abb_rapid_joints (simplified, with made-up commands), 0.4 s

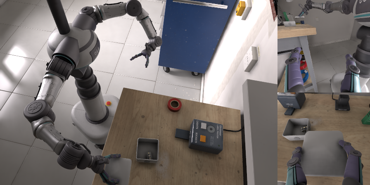R joints 151 81 37 58 121 60 -132, 375 -526 990, 75 8 -66, 15 -99 6, 80, tips 0 -50 96, 8 35 98, -8 47 95. L joints 101 29 29 79 35 -80 -57, 318 72 866, -35 -93 -7, -93 35 -12, 83, tips 0 50 96, 8 -49 97, -8 -49 97. Torso joints 240. Camera 483 -676 1732, -12 54 -84, 97 22 0
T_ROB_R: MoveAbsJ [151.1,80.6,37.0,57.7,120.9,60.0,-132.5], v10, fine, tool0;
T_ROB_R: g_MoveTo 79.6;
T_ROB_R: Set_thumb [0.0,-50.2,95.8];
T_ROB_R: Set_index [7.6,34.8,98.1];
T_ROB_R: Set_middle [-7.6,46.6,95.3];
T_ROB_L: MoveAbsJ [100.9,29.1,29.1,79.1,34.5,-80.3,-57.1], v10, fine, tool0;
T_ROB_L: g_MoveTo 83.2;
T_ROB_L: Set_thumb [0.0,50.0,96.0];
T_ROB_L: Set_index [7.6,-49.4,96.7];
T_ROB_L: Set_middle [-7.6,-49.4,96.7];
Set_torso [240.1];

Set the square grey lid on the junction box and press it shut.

T_ROB_R: MoveAbsJ [146.8,77.5,37.9,54.2,127.1,60.5,-136.9], v50, fine, tool0;
T_ROB_R: g_MoveTo 64.6;
T_ROB_R: Set_thumb [0.0,-42.8,98.4];
T_ROB_R: Set_index [7.6,34.8,97.8];
T_ROB_R: Set_middle [-7.6,34.4,97.9];
